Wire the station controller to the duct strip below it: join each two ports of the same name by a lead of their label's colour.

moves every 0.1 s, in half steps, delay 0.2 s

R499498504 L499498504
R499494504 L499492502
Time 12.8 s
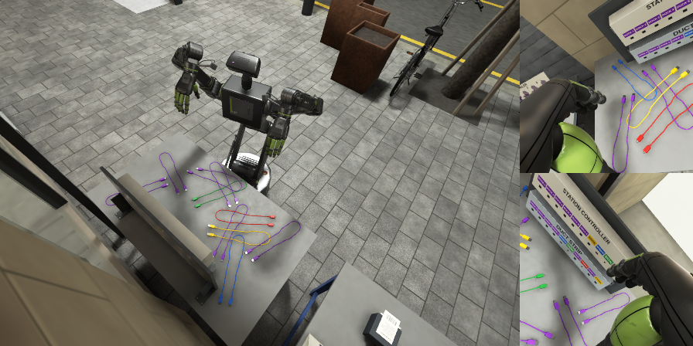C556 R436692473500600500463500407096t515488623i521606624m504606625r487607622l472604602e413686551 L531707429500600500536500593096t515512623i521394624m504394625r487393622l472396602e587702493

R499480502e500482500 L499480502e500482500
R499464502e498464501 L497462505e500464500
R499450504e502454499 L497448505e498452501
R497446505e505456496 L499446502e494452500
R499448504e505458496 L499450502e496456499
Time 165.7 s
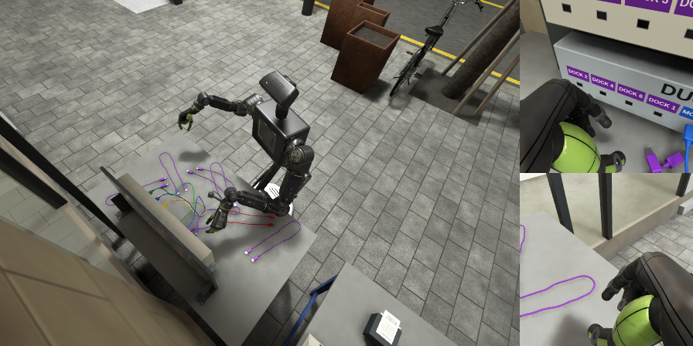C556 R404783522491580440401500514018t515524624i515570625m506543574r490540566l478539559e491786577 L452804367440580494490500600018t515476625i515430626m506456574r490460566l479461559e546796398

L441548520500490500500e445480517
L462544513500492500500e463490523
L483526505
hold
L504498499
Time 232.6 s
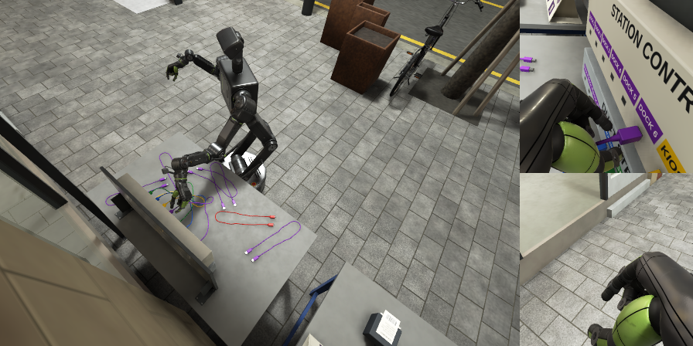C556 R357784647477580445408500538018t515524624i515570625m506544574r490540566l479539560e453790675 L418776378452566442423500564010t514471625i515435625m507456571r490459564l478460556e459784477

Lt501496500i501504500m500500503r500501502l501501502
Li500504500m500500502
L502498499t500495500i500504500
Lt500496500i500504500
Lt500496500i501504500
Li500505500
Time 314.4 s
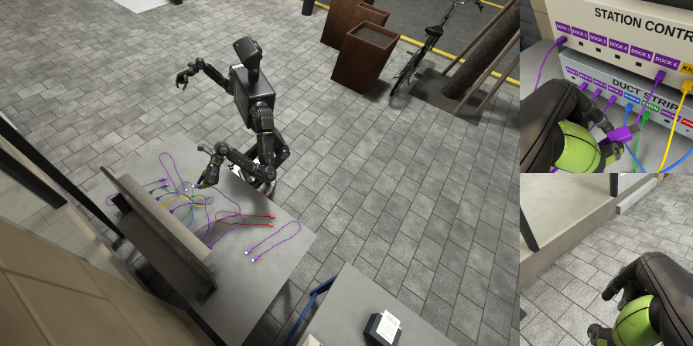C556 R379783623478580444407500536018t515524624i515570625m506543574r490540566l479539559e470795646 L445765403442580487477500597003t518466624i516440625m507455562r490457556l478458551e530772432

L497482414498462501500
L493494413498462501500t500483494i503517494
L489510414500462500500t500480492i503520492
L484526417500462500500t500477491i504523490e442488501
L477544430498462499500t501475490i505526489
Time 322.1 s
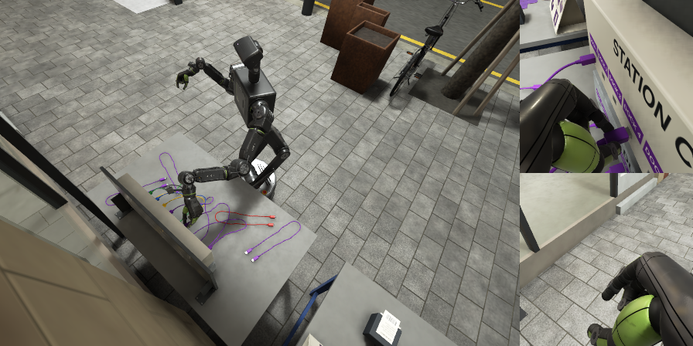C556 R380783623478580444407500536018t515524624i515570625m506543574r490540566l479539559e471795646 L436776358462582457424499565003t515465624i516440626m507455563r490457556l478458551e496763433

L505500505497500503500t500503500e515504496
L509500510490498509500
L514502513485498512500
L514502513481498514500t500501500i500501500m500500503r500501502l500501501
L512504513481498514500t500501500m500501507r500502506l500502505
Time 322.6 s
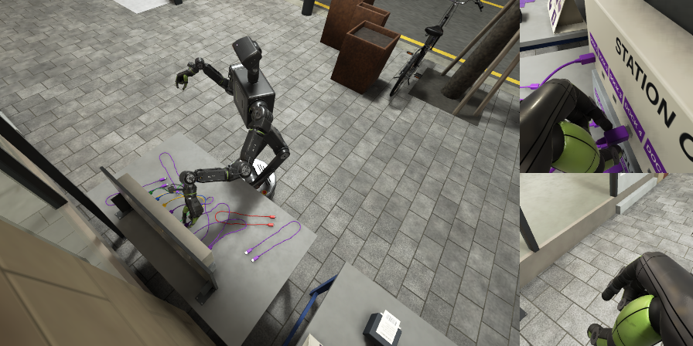C556 R379783623478580444407500536018t515524624i515570625m506543574r490540566l479539559e471795646 L436776359459578453424499565009t515469624i515435626m507455563r490457556l478458551e501767432

L510506514483498513500m500501504r500502505l500501504
L507504511488498509500m499501506r500501507l501501506
Lm499500505r500501505
L502498501499500502500m500500505r500501504l501501504
Li500502500m500500504r500500502
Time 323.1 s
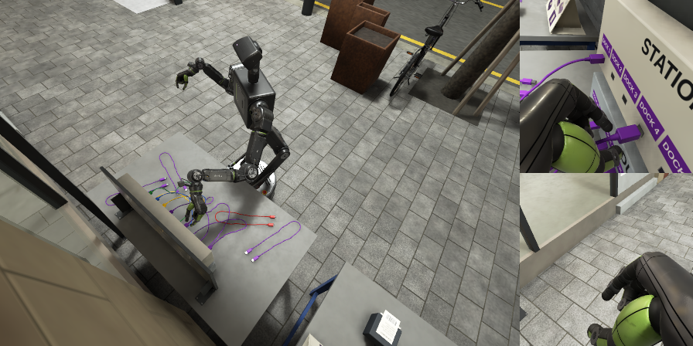C556 R379783623478580444407500536018t515524624i515570625m506543574r490540566l479539559e470795646 L438777362452566442423500564009t515470624i515436626m506457570r490459563l478460556e508772434

Lt501496501i501507500m500500502r500500501
hold
Lt500496500i501507499
Lt500495500
Lt500491497i501510497m500500499r500500499
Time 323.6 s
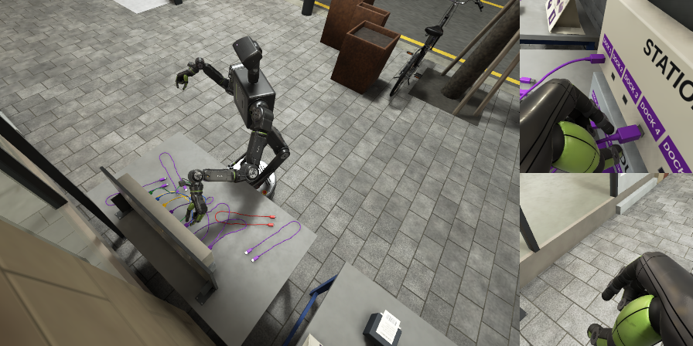C556 R379783623478580444407500536018t515524624i515570625m506543574r490540566l479539559e470795646 L438777362452566442423500564003t515467625i516442626m506457574r490460566l479461559e508772434

Lt502482493i503519492m500500497r500500497l500500498
Lt502482493i504519492l501500497
Lt502484494i503516493m500500497r500500497
L501496502t502482493i504518492m500500497r500500497l501499497
L500496500m500500497r500500497
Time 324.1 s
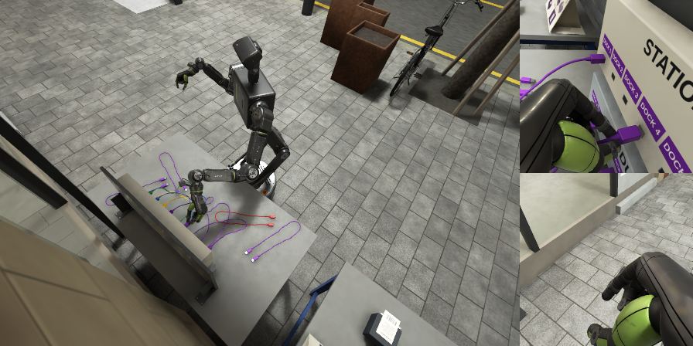C556 R379783623478580444407500536018t515524624i515570625m506543574r490540566l479539559e471795646 L438778362452566442423500564000t515462624i516446625m506456572r490460564l479461558e508772434

L498496499m500500497r500500497l500500498
L495496497m500500497r500500497l500500498
L490498494
L485498492m500500497r500499498l500499498
L481500491
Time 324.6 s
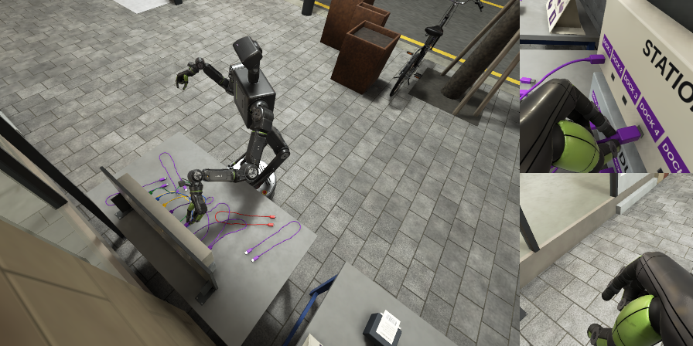C556 R379783623478580444407500536018t515524624i515570625m506543574r490540566l479539559e470795646 L438777362452566442423500563000t515462624i516446625m506456567r491460559l479460554e507772434

L478502487
L479502485t503483494m500499498r499499499l500499499
hold
hold
L483502484t503484494i504518493m500500499r500499499l500499499
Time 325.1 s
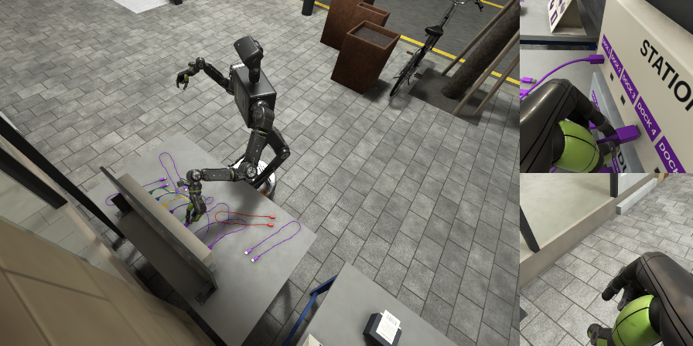C556 R380783624478580444407500536018t515524624i515570625m506543574r490540566l479539559e470795646 L437777362453566442422500563000t514461623i516446625m506455564r490459557l479459552e505771434

L486500481
hold
Lt500486494i497515493r500499499
Lt501486495i494511495
Lt502487496i495508496
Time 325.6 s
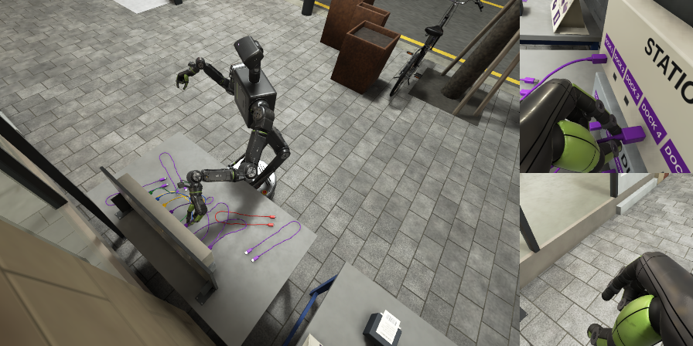C556 R380783623478580444407500536018t515524624i515570625m506543574r490540566l479539559e470795646 L439778361454567442421500562000t516463624i525449625m506455563r490458556l478458551e505772434

hold
Lt507490497
Li501510497
L493500496t507494498i501506498m500500501r500500501l501501501
L506502500t506503500i499497500m500501505r500501504l501502503
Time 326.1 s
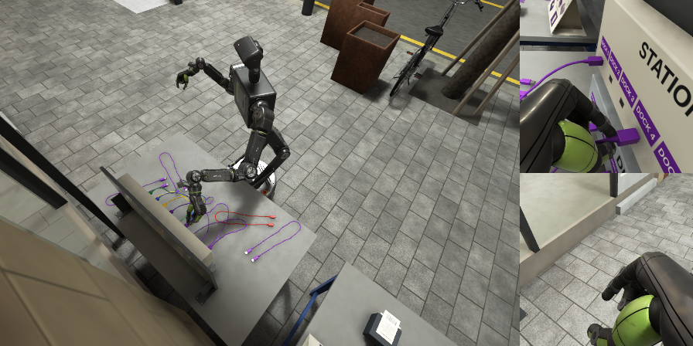C556 R380783623478580444407500536018t515524624i515570625m506543574r490540566l479539559e470795646 L438777360453566441422500562000t509462623i517447625m506455563r490457556l478458551e505771434

L509502502t506510501i499488500m500501509r500502508l501503506
L507500502t505512501i498485500m500501506r500502505l500502505
L506500507493500506500t502510501i498486501
L505500511483500513500i499494500m500500502r500500502l500500502
L504502513478500518500t500501500i500499500e531518506
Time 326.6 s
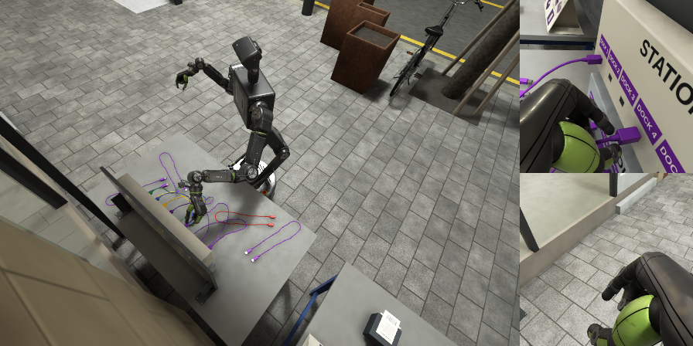C556 R379783623478580444407500536018t515524624i515570625m506543574r490540566l479539559e471795646 L438778360451565442423500564011t515472624i516435625m506456571r490459562l479461556e509773434

L503504512476500519500i500501500m500500502r500500502
L502502508483500513500m500500502r500500502l500500502
hold
L501496502499500502500r500500502
hold
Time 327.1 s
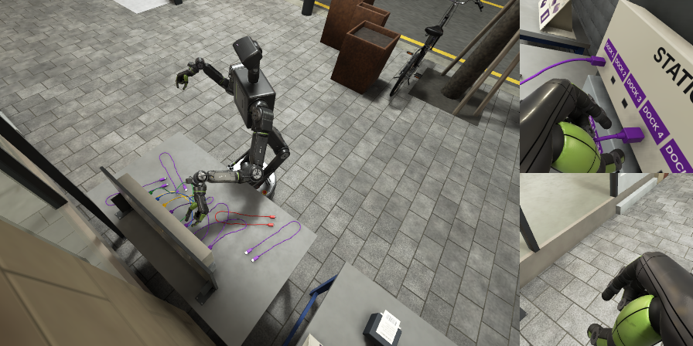C556 R379783623478580444407500536018t515524624i515570625m506543574r490540566l479539559e471795646 L439778362444548433423500564015t515474624i515432625m507457573r490459564l478461558e515776436

L502498501t500502500i500498500l501500500
hold
hold
hold
hold
L512486515
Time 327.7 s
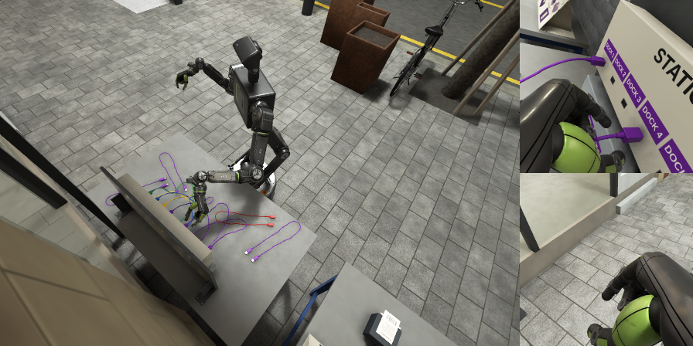C556 R379783623478580444407500536018t515524624i515570625m506543574r490540566l479539559e471795646 L438778362443547432423500564018t515476624i515430625m507457574r490459566l479461559e515777436

L525472532
L532470541501510498500
L532478541505522495500
L529484538509532493500e581474484
L527490536508536492500
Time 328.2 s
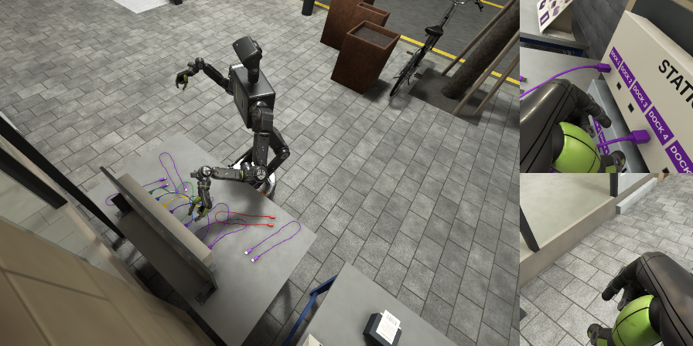C556 R379783623478580444407500536018t515524624i515570625m506543574r490540566l479539559e471795646 L444773370440549437428500570018t515476624i515430625m507457574r490459566l479461559e524776435

L525494537508538492500
L525498539508536492500
L523498539506536490500
L521500538503538489500
L521504538503538489500
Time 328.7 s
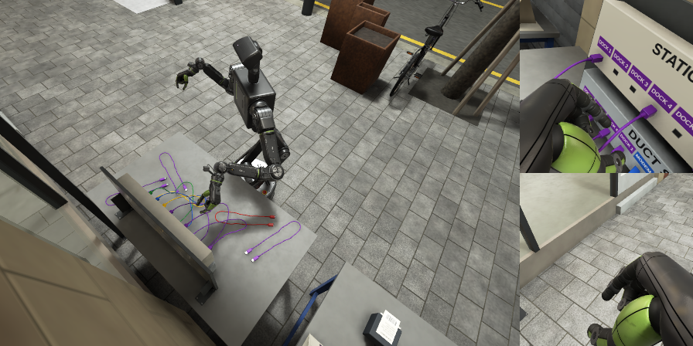C556 R379783623478580444407500536018t515524624i515570625m506543574r490540566l479539559e470795646 L450773382427559464455500590018t515476624i515430625m507457574r490459566l479461559e545767433

L521506538503536489500
L519508538503536489500
L518508536503536489500
L516510537503536489500e540492518
L516512537501536487500e536490517
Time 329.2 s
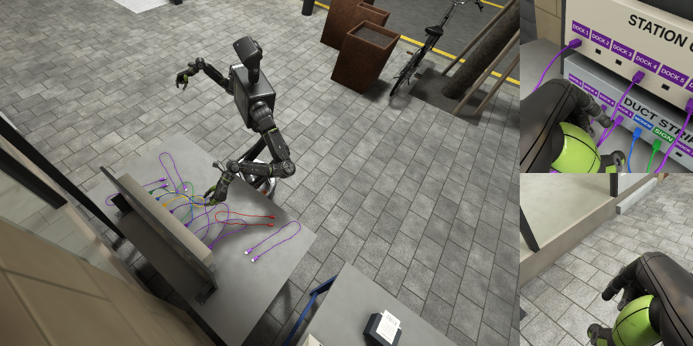C556 R379783623478580444407500536018t515524624i515570625m506543574r490540566l479539559e470795646 L454775392426566489485500599018t515476624i515430625m507457574r490459566l479461559e557765437

L515512539499538488500e533490516
L514514538499538488500
L513516538499536488500
L513514538497536490500
L513516538497536490500
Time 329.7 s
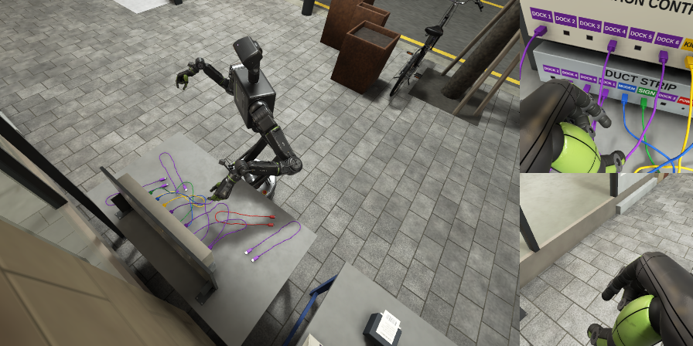C556 R379783623478580444407500536018t515524624i515570625m506543574r490540566l479539559e470795646 L458780405436575515523500597018t515476624i515430625m507457574r490459566l479461559e568763442

L513516538497534488500
L508512529496524493500
hold
hold
hold
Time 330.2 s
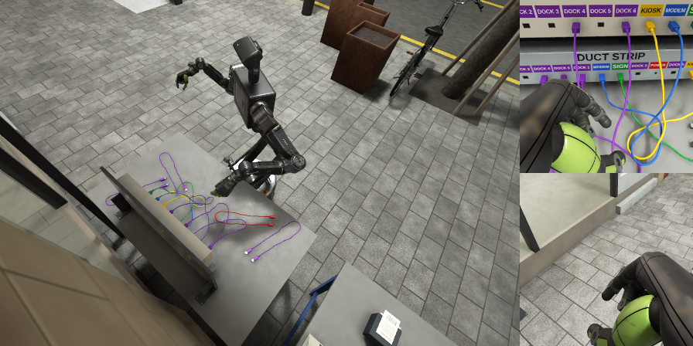C556 R379783623478580444407500536018t515524624i515570625m506543574r490540566l479539559e470795646 L461784413446580527545501589018t515476624i515430625m507457574r490459566l479461559e571761444

hold
hold
L498500501
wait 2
L498498501
B500502503
B500507510
B500512520
L503502495502502499500 B499518530
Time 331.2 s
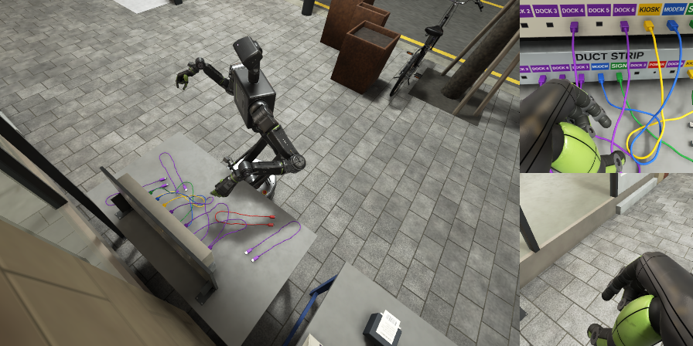C556 R379783622478580444407500536018t515524624i515570625m506543574r490540566l479539559e470795644 L462784412446580526544501590018t515476624i515430625m507457574r490459566l479461559e573761443

B499524539
L503500495500500500500 B499530547
B498534555
B497538562
B497541567
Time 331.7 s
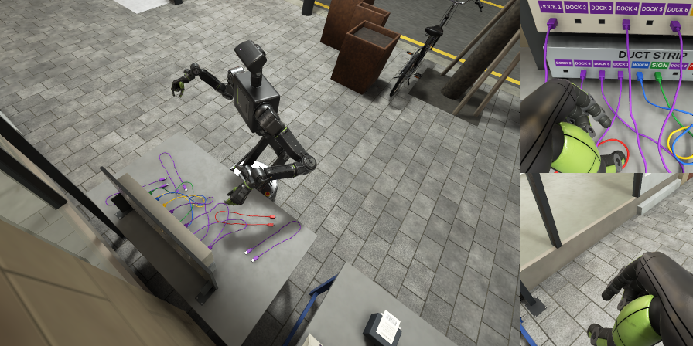C556 R376783597485580442403500525018t515524624i515570625m506543574r490540566l479539559e464795630 L483784398443580520534500594018t515476624i515430625m507457574r490459566l479461559e588761441

B497544573
B496547577
B496549579
B496550582
B496550583
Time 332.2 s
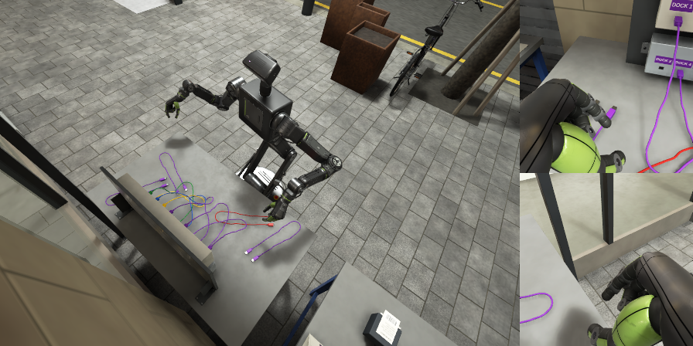C556 R381783540501580440400500499018t515524624i515570625m506543574r490540566l479539559e457795595 L535784375440580505509500600018t515476624i515430625m507457574r490459566l479461559e626761445

B496550582
B496550581
B496548577
B497545573
B497542568
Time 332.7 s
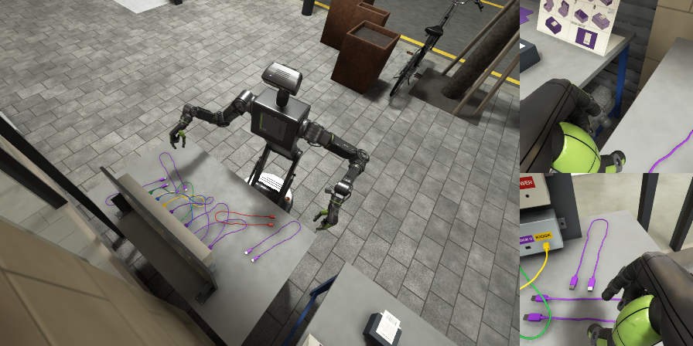C556 R408783472520580444406500466018t515524624i515570625m506543574r490540566l479539559e463795546 L608784367442580485476500597018t515476624i515430625m507457574r490459566l479461559e674761465

B497538563
B498534556
B499529549
B499525541
B499520532
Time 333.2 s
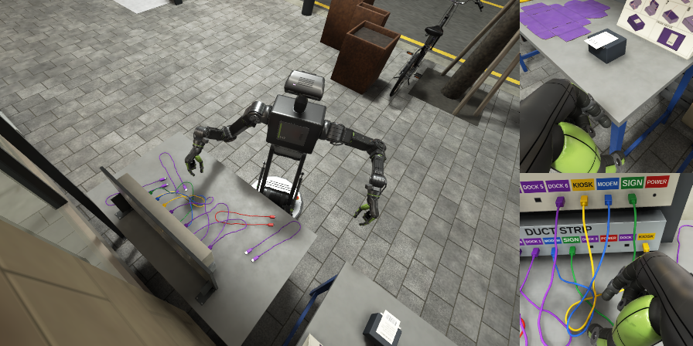C556 R441783432533580450416500445018t515524624i515570625m506543574r490540566l479539559e476795517 L660784376447580472453500589018t515476624i515430625m507457574r490459566l479461559e700761486

B499514522
B500508513
hold
hold
hold
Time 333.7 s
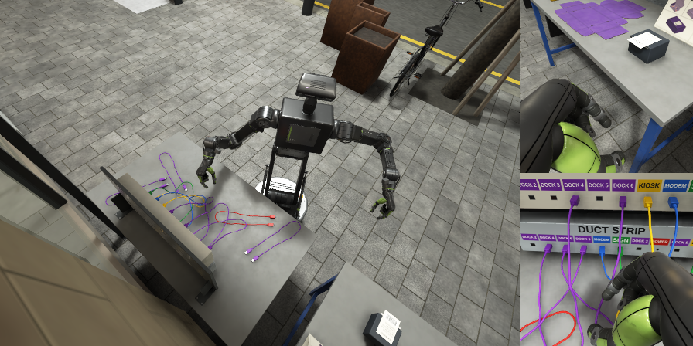C556 R456783418537580453422500438018t515524624i515570625m506543574r490540566l479539559e481795508 L679784383449580467446500584018t515476624i515430625m507457574r490459566l479461559e707761494

hold
hold
R472508520500502500500
R443520541
R422528555500504500500
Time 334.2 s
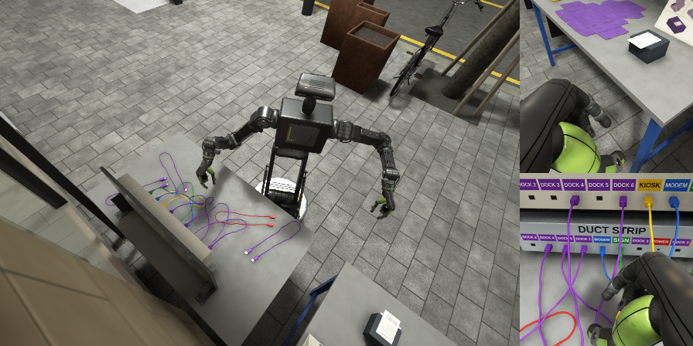C556 R455783419537580453422500438018t515524624i515570625m506543574r490540566l479539559e481795509 L678784383450580467446500584018t515476624i515430625m507457574r490459566l479461559e707761493

R415532559500504500500
R413536561500504500500
R415536559500506500500
R416538556
R416542556501504502500
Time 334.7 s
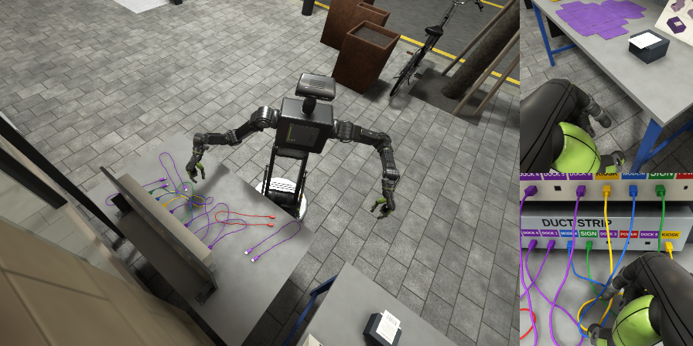C556 R434792434536580451420500440018t515524624i515570625m506543574r490540566l479539559e482794517 L678784383450580467446500584018t515476624i515430625m507457574r490459566l479461559e707761493

R417546554501506502500
R421552553
R428560547502506499500
R436566538
R458566522501504502500
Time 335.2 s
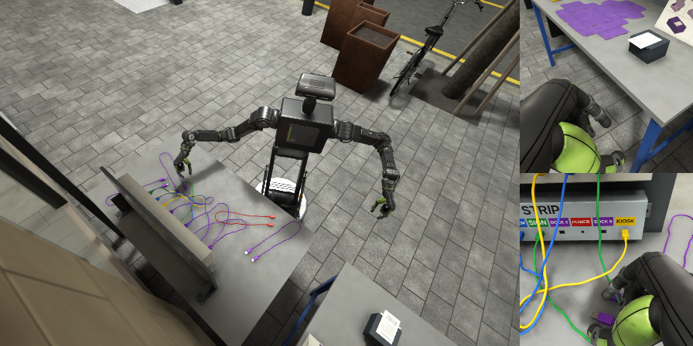C556 R412804448534580450418500443018t515524624i515570625m506543574r490540566l479539559e478791518 L678784383450580467446500584018t515476624i515430625m507457574r490459566l479461559e707761493

R479556508501504502500
R494534502
hold
hold
hold
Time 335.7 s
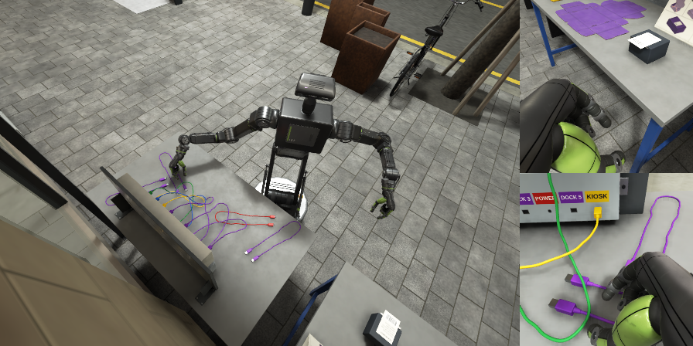C556 R404818453533580449416500446018t515524624i515570625m506543574r490540566l479539559e478791516 L678784383450580467446500584018t515476624i515430625m507457574r490459566l479461559e707761493

R500526485t500503500i500496500
R499548475500502500500t501512497i502488497m500500499r500500499
R500540477t500503500i500496500m500501500r500500501
R505516486t501515496i502486496m500500499r500500499l500500499
R513504480t499496501i499504501m500500501r500500501l500500501
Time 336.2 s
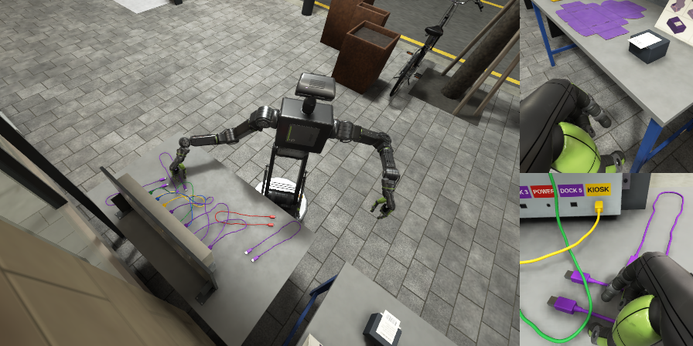C556 R404824449532580449416500446008t516530623i516563624m506543574r490541565l479539559e478792513 L678784383450580467446500584018t515476624i515430625m507457574r490459566l479461559e707761493

R519500472t501511497i502489497m500500499r500500499l500501499
R522496465t499492502i498508502m500500501r500500501l500500501
R522500465t500493502i499506502
R515504477
R506508492t500495501
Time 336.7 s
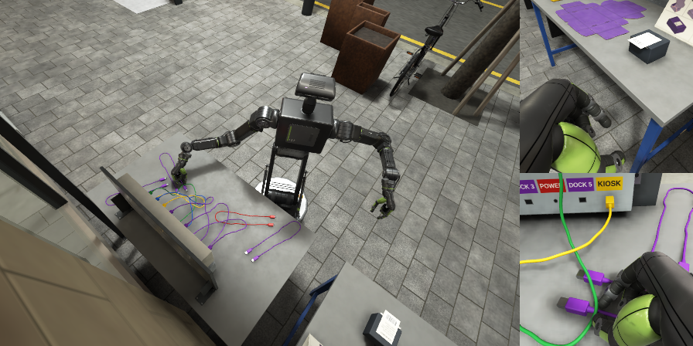C556 R408825443532580449415500447003t515534623i516560624m507543574r491540566l479539559e481795511 L678784383450580467446500584018t515476624i515430625m507457574r490459566l479461559e707761493

R500508500t500497500
hold
hold
Rt498498501
R502504499i499501500
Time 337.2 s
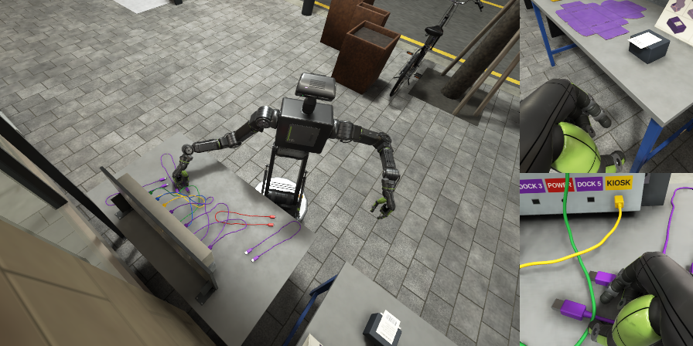C556 R409826441532580449415500447013t516527624i516566626m507543574r491540566l478539560e481795511 L678784383450580467446500584018t515476624i515430625m507457574r490459566l479461559e707761493

R509500495
R518500491
R522500482
R518502476
R512502482
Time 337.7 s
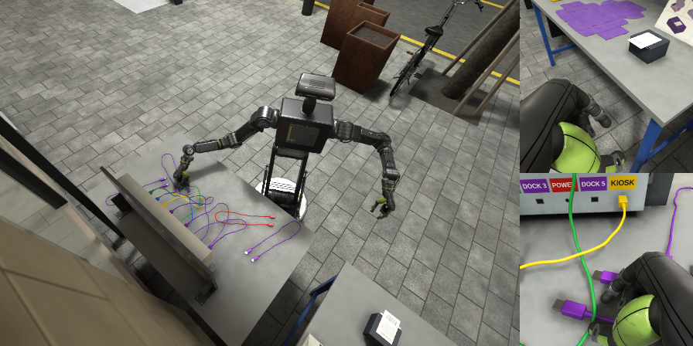C556 R411826440532580449415500447013t515527625i515566626m507543574r491540566l478539560e482796511 L678784383450580467446500584018t515476624i515430625m507457574r490459566l479461559e707761493

Rt499500500
hold
hold
R507500496500496500500
R516498489500492500500
R519500480t499500500
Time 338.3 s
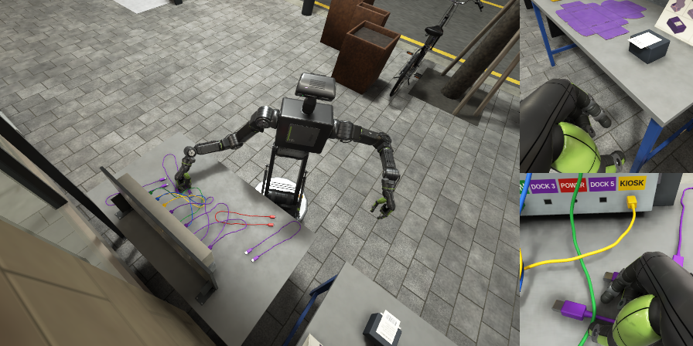C556 R413826437532580449416500446013t515526625i515566626m507543574r491540566l478539560e484797510 L678784383450580467446500584018t515476624i515430625m507457574r490459566l479461559e707761493

R516500477
R510500485t500501499
R504500493
hold
hold
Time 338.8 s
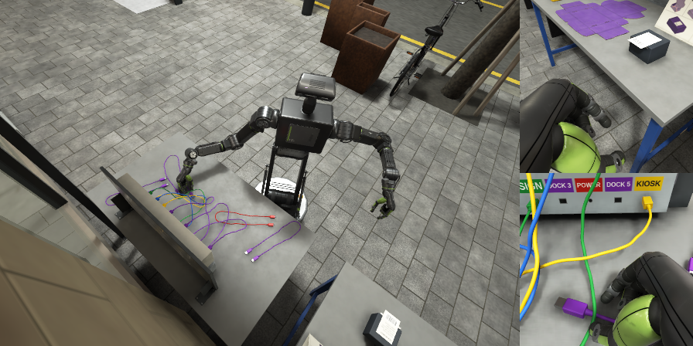C556 R417826433534580451417500444013t514527624i515566626m507543574r491540566l478539560e485798509 L678784383450580467446500584018t515476624i515430625m507457574r490459566l479461559e707761493

hold
hold
R500488500
R500474500t501496501i500503500
R500454500
R500446500i500503500
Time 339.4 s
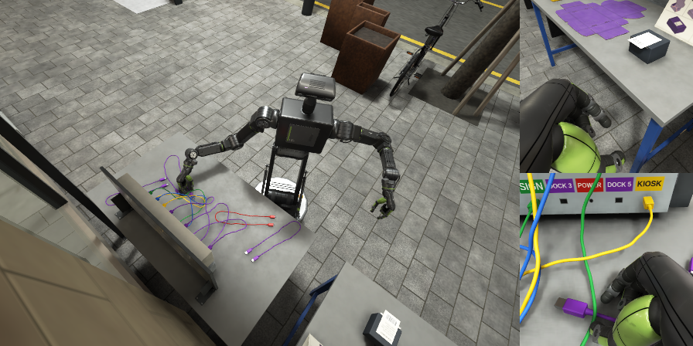C556 R417824433534580450417500444013t514527624i515566626m507543574r491540566l478539560e484797509 L678784383450580467446500584018t515476624i515430625m507457574r490459566l479461559e707761493

R500462500t500499500
R500486500
hold
hold
hold
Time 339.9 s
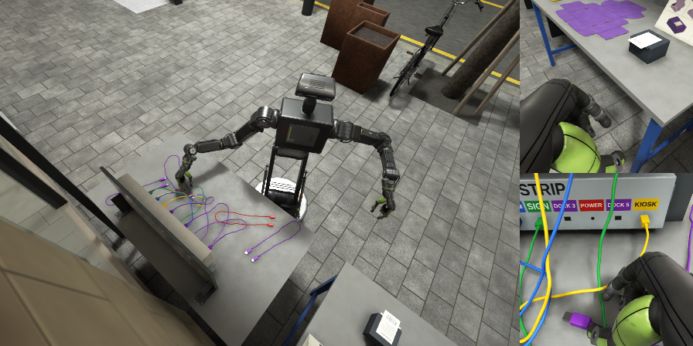C556 R417816433534580450417500444018t515524625i515570626m507543574r491540566l478539560e483796510 L678784383450580467446500584018t515476624i515430625m507457574r490459566l479461559e707761493

hold
R515508486t500505499i500495499
R526522472t501515496i502485496m500500498r500500498l500501498
R521540478t501507499i501494499m500500499r500500499l500500499
R508548490t501515496i502486496m500500498r500500498l501500498
R501540498t500499501i500501501m500500501r500500501l501500501
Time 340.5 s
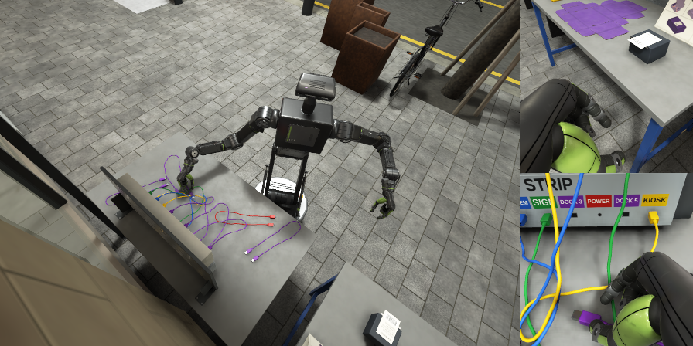C556 R420819429534580450417500444005t516532623i516561623m507543573r491540565l478539559e484797509 L678784383450580467446500584018t515476624i515430625m507457574r490459566l479461559e707761493

R500524500t499493502i499507502
Rt498489503i498512503
Rt496488503i498511503
Rt498495501i499504501
Rt498496500i499503500
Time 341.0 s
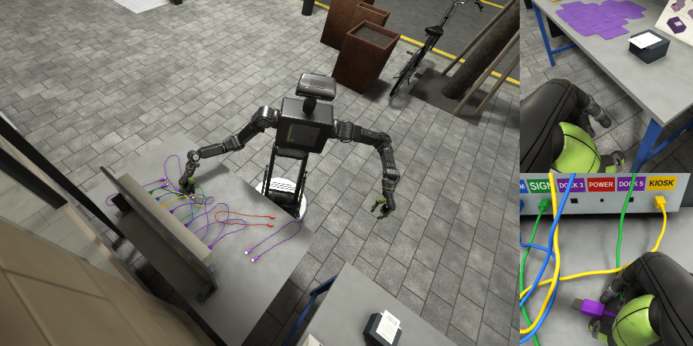C556 R421826429534580450417500444011t516529624i515566625m507543574r491540566l479539559e487799508 L678784383450580467446500584018t515476624i515430625m507457574r490459566l479461559e707761493

Ri499502500
Rt498497500
R498502499500498500500i499501500
R493502498500492500500i499500500
R491500498502492499500t499504500i500495500
hold
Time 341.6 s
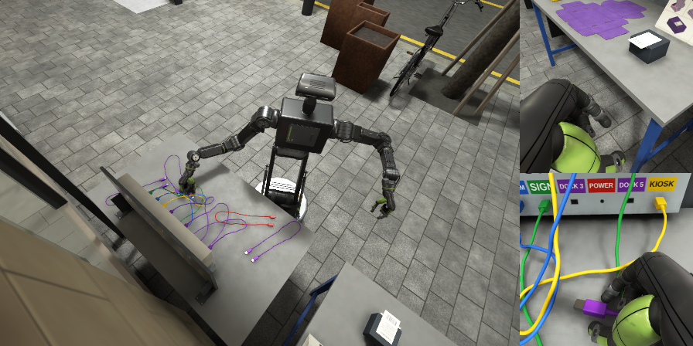C556 R421826428534580450418499443015t516526624i515567626m507543574r491540566l479539559e486798508 L678784383450580467446500584018t515476624i515430625m507457574r490459566l479461559e707761493

R498500501500498500500i501494500
Rt500505500i501494500
Ri501494500
Rt499504500i500494500
Rt499501499i500497499
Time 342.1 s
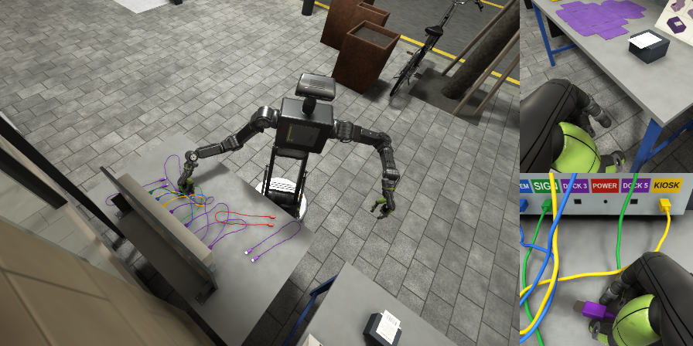C556 R420826429536580452420500440006t516531624i516560626m507543574r491540566l479539559e484798507 L678784383450580467446500584018t515476624i515430625m507457574r490459566l479461559e707761493

Rt500513496i502486495m500500498r499500498l500500499
Rt502525490i505476488m500500497r499500497l500500497
Rt502523492i504479491m500500497
Rt501514496i502488495m500500497r500500497
Ri502487495m500500497r500500497l501501498
